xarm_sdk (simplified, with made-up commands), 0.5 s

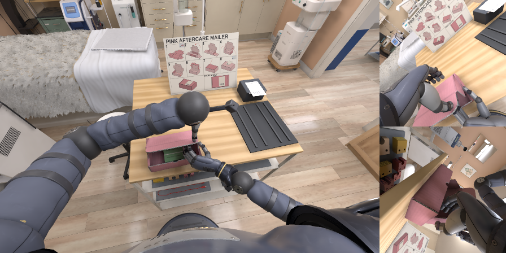R 419 -73 968, 99 14 -10, -14 99 1, 32, tips 15 23 125, 21 70 126, 4 70 125, -13 71 121, -28 72 109. L 433 -63 1071, -10 0 -99, -99 -2 10, 66, tips 15 -6 124, 21 -87 126, 4 -87 125, -13 -88 122, -27 -86 110. Base. Head -8 54. Camera 122 -10 1523, 58 -8 -81, -14 -99 0
right.set_servo_cartesian([418.6, -72.5, 968.3, 176.4, 84.4, -175.6])
right.set_gripper_position(287)
right.move_thumb(15.2, 22.8, 124.5)
right.move_index(20.8, 70.2, 125.8)
right.move_middle(4.0, 70.3, 125.5)
right.move_ring(-12.7, 70.6, 121.4)
right.move_little(-27.8, 72.3, 109.5)
left.set_servo_cartesian([432.6, -63.2, 1071.2, 174.1, 0.0, -89.0])
left.set_gripper_position(582)
left.move_thumb(14.9, -6.4, 124.2)
left.move_index(20.8, -86.9, 125.6)
left.move_middle(3.8, -87.2, 125.2)
left.move_ring(-12.8, -87.9, 122.0)
left.move_little(-26.9, -86.1, 110.0)
base.move(0.0, 0.0, 0.0)
head.move(-8.1, 54.1)

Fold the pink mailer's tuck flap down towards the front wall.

right.set_servo_cartesian([363.1, -92.0, 980.9, 168.8, 82.2, -174.8])
right.set_gripper_position(285)
right.move_thumb(15.1, 22.5, 124.4)
right.move_middle(4.0, 70.6, 125.7)
right.move_ring(-12.7, 70.7, 121.4)
right.move_little(-27.9, 72.4, 109.5)
left.set_servo_cartesian([432.5, -63.3, 1070.9, 174.2, 0.0, -89.0])
left.set_gripper_position(584)
left.move_thumb(14.9, -6.4, 125.2)
left.move_index(20.8, -86.4, 125.5)
left.move_middle(3.8, -86.9, 125.2)
left.move_ring(-12.8, -88.1, 122.0)
left.move_little(-27.8, -89.9, 108.7)
